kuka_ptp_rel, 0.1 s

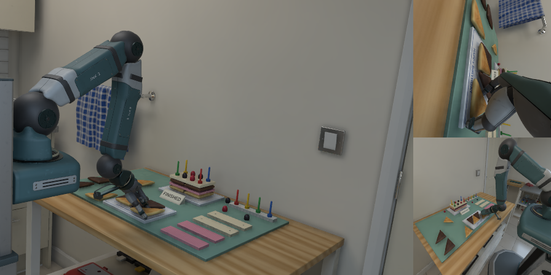R joints -4 51 141 -62 -50, 464 10 37, 39 -44 -81, 75 66 0, 41, tips 16 8 124, 15 85 126, 6 44 73. Torso joints 721. Base. Camera -469 -996 572, 76 63 -19, 65 -75 10

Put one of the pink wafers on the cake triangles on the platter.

PTP_REL {A1 0.24, A2 0.79, A3 0.58, A4 -3.25, A5 1.74}
GRIP(41.5)
